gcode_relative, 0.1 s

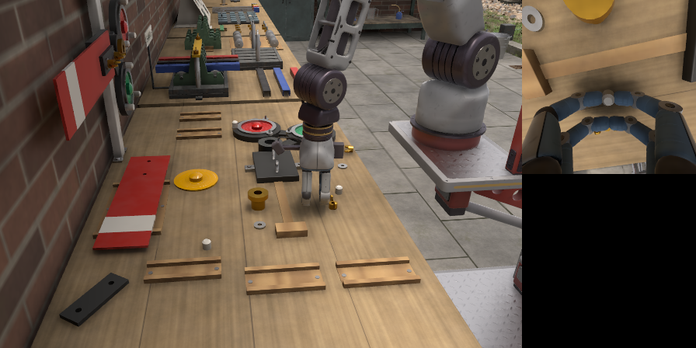R 647 184 14, -1 0 -100, -17 -98 0, 11, tips 19 -14 130, 18 13 130, -18 6 127, -18 -7 127. Base. Camera 833 1012 522, -8 -88 -47, -100 9 -1

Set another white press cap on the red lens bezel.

G91 G1 X0.9 Y-14.3 Z11.7 A0.0 B0.0 C0.0 S0.0
